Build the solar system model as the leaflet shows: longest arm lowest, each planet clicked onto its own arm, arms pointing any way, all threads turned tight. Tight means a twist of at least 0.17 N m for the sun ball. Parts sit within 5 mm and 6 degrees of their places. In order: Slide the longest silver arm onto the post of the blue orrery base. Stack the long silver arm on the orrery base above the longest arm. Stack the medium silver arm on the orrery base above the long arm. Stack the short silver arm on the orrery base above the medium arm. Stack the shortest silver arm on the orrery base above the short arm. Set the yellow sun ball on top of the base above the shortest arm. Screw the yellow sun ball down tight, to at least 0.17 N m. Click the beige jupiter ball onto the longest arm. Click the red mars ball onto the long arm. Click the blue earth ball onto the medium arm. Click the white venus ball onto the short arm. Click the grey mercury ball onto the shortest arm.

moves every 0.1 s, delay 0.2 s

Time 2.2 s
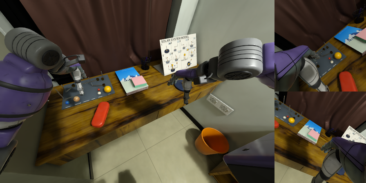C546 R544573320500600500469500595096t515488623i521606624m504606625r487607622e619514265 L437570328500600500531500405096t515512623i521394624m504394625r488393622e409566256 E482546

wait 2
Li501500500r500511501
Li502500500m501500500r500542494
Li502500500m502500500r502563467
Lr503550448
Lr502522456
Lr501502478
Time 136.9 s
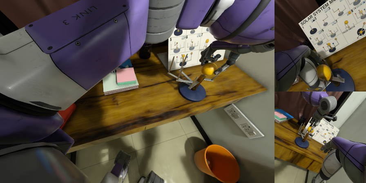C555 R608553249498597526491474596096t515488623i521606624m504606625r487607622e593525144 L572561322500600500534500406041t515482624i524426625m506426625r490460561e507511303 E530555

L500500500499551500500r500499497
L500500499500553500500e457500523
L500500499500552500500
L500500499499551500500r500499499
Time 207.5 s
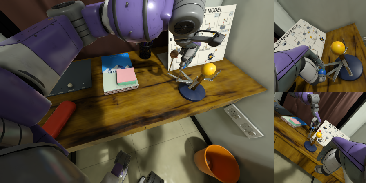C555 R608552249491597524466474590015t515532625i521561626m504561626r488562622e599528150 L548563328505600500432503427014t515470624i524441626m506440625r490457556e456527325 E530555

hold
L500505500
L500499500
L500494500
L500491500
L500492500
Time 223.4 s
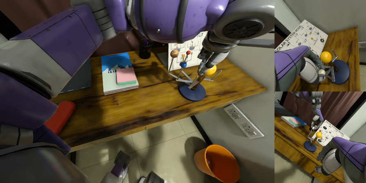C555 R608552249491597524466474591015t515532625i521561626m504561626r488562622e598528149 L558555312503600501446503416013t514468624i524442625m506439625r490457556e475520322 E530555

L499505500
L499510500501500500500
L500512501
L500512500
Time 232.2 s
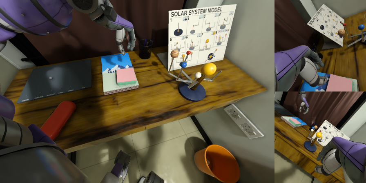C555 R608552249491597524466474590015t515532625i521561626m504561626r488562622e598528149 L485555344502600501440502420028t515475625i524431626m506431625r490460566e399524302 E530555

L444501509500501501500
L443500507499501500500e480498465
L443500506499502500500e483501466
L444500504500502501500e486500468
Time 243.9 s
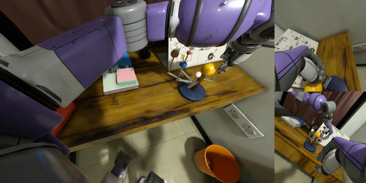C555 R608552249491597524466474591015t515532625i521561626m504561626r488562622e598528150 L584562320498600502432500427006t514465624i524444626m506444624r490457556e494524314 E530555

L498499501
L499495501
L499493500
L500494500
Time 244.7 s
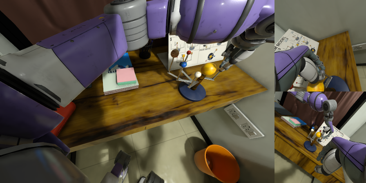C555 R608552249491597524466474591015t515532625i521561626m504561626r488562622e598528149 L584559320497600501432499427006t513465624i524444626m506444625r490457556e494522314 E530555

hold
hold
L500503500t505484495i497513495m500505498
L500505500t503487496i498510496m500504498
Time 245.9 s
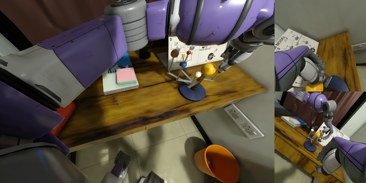C555 R608552249491597524466474591015t515532625i521561626m504561626r488562622e598528149 L584561320497600501432499427012t514468625i524441626m506441625r490457556e494523314 E530555

Li500496500r500501506
Lr500501505
Lm501500501r500501504
hold
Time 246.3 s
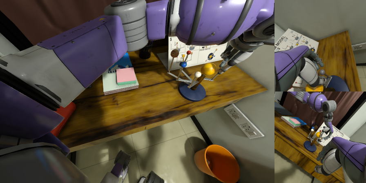C555 R608552249491597524466474591015t515532625i521561626m504561626r488562622e598528149 L584561320497600501432499427029t515475624i524431626m506432625r490459563e494523314 E530555

hold
L500498500
L500491500
L499482500
L493470500e494483502
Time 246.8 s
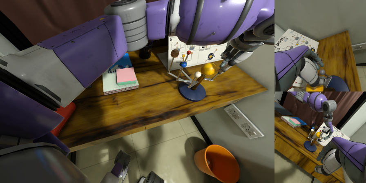C555 R608552249491597524466474591015t515532625i521561626m504561626r488562622e598528149 L584560320497600501432499427029t515475625i524431626m507432626r490460566e494523314 E530555

L485462501e487478505
L472462504500501500500e477479510
L460468505499502500500
L452477506499502500500
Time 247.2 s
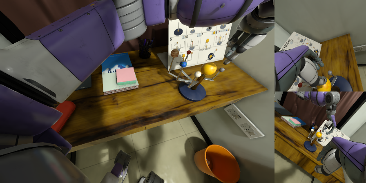C555 R608552249491597524466474591015t515532625i521561626m504561626r488562622e598528149 L579547320497600502432499427028t515475625i524431626m507432626r490460566e492517315 E530555

L448484506
L447490506500501500500
L445494507499502500500e448502511
L445497507499502500500e447502507
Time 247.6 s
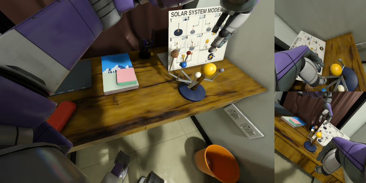C555 R608553249491597524466474591015t515532625i521561626m504561626r488562622e598528149 L559538322498600501430500428028t515475625i524431626m507432626r490460566e476514321 E530555

L444498507499502500500
L444500506
L443501506499502501500
L445501506
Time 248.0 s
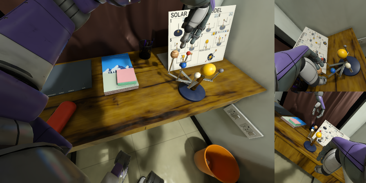C555 R608553249491597524466474590015t515532625i521561626m504561626r488562622e598528149 L537537325499600501428500430028t515475625i524431626m507432626r490460566e454516325 E530555

L444501507499502500500
L445500507
L445500507500502500500
L445500506500502500500
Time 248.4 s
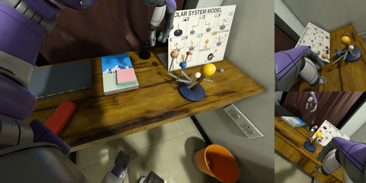C555 R608553249491597524466474590015t515532625i521561626m504561626r488562622e598528149 L514537327500600500426500432028t515475625i524431626m507432626r490460566e430519321 E530555

L446501506499502500500
L447504506
L450509506500501500500
L469517503500501500500
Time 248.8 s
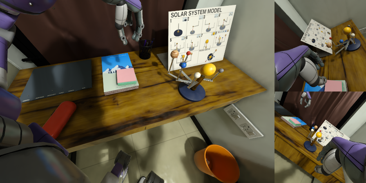C555 R608553249491597524466474590015t515532625i521561626m504561626r488562622e598528149 L491538330500600500425500434028t515475625i524431626m507432626r490460566e407522309 E530555

L488522501
L499517501
hold
hold
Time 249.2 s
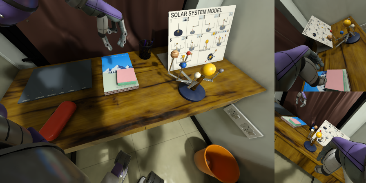C555 R608553249491597524466474591015t515532625i521561626m504561626r488562622e598528149 L480545331500600500424500435028t515475625i524431626m507432626r490460566e393522296 E530555

hold
hold
hold
hold
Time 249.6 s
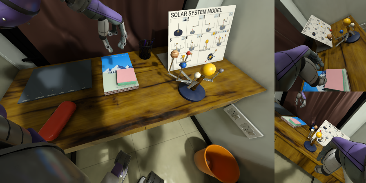C555 R608553249491597524466474591015t515532625i521561626m504561626r488562622e598528149 L480546331500600500424500435028t515475625i524431626m507432626r490460566e393522295 E530555

hold
hold
hold
hold
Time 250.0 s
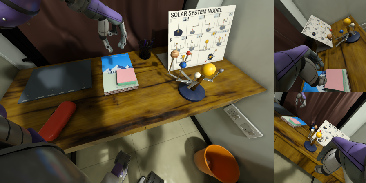C555 R608553249491597524466474591015t515532625i521561626m504561626r488562622e598528149 L480546331500600500424500435028t515475625i524431626m507432626r490460566e393522295 E530555

done
